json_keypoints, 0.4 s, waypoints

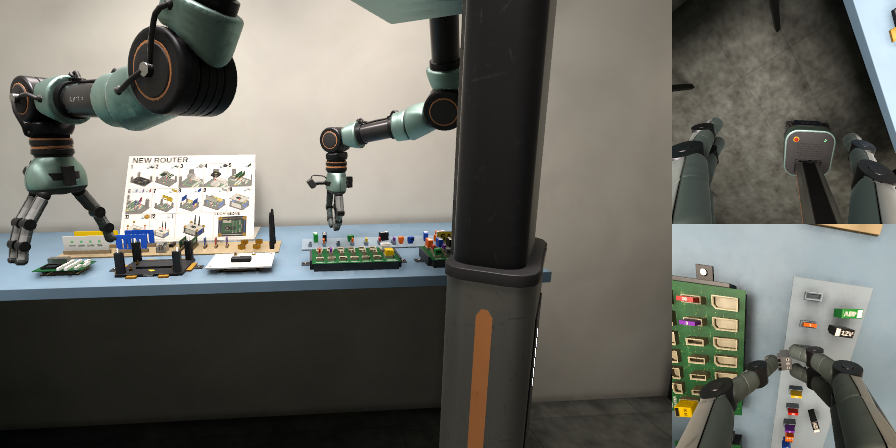R 380 -406 82, 2 -2 -100, 68 -73 3, 10, tips 0 -14 145, 12 13 147, -12 13 146. L 545 237 155, 0 0 -100, 0 -100 0, 126, tips 0 75 145, 12 -74 147, -12 -74 147. Base. Camera -186 606 334, 48 -85 -21, -87 -49 -1
{"right": {"points": [377.9, -403.9, 202.1, 370.2, -394.8, 81.8, 390.7, -416.8, 82.5], "thumb": [0.0, -13.9, 144.9], "index": [11.5, 13.1, 146.9], "middle": [-11.5, 13.3, 146.4]}, "left": {"points": [544.9, 236.8, 275.4, 544.6, 164.0, 155.3, 544.6, 310.1, 155.6], "thumb": [0.0, 75.1, 145.4], "index": [11.5, -74.1, 146.5], "middle": [-11.5, -74.1, 146.5]}, "base": [0.0, 0.0, 0.000]}

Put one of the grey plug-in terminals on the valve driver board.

{"right": {"points": [326.8, -294.4, 199.8, 324.4, -289.1, 79.5, 336.0, -305.4, 80.2], "thumb": [0.0, -9.9, 143.5], "index": [11.5, 8.7, 145.5], "middle": [-11.5, 10.0, 145.4]}, "left": {"points": [545.2, 237.3, 275.2, 545.1, 164.4, 155.1, 545.1, 310.5, 155.3]}, "base": [-0.1, 0.0, 0.000]}
